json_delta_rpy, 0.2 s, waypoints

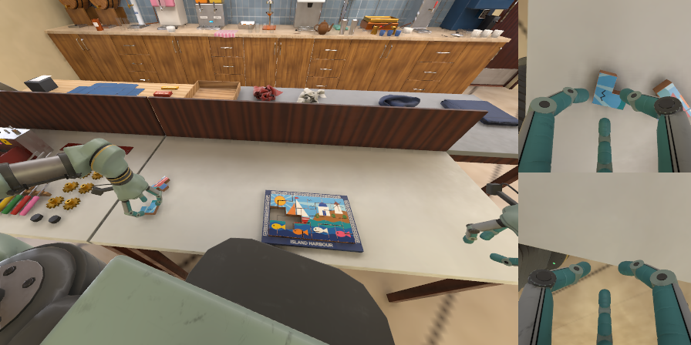R 431 -465 140, 0 0 -100, -3 -100 0, 44, tips 0 -30 146, 26 15 147, -26 15 146. L 279 516 44, 0 0 -100, 44 90 0, 48, tips 0 32 147, 28 -17 146, -28 -16 147. Base. Head 19 48. Camera 98 26 587, 63 22 -75, 32 -95 0

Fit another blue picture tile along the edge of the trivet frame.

{"right": {"position": {"x": 0.1, "y": 0.2, "z": 0.1}, "rotation": {"roll": 0.1, "pitch": 0.0, "yaw": 0.0}, "thumb": {"thumb_x": 0.0, "thumb_y": 0.8, "thumb_z": 0.0}, "index": {"index_x": -0.3, "index_y": -0.1, "index_z": -0.1}, "middle": {"middle_x": 0.3, "middle_y": -0.4, "middle_z": -0.1}}, "left": {"position": {"x": 1.5, "y": -1.7, "z": 0.8}, "rotation": {"roll": 0.0, "pitch": 0.0, "yaw": -0.1}, "thumb": {"thumb_x": 0.0, "thumb_y": -0.5, "thumb_z": -0.1}, "index": {"index_x": -0.1, "index_y": 0.1, "index_z": 0.1}, "middle": {"middle_x": -0.1, "middle_y": -0.1, "middle_z": -0.1}}, "base": {"forward": -0.1, "left": -0.1, "turn_left": 0.0}, "head": {"pan": -0.1, "tilt": 0.0}}
